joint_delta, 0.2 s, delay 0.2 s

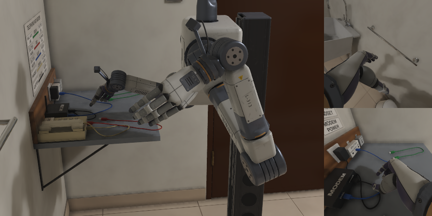R joints 2 27 -3 112 -17 -82 113, 539 -423 839, 66 -1 -75, -1 -100 0, 16, tips 15 25 125, 15 68 126, 6 44 74, -10 41 66, -21 39 59. L joints -30 40 104 137 87 -101 75, 242 502 1167, 72 -39 -57, -43 -90 8, 96, tips 15 12 123, 21 -106 124, 4 -106 125, -13 -107 122, -28 -104 102. Torso joints 685. Base. Camera 202 1430 1499, 0 -94 -35, -100 0 -2

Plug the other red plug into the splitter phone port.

R423443430614386403548499t500500500i500500500m500500500r500500500l500500500 L500499500500500500500500 B500500500
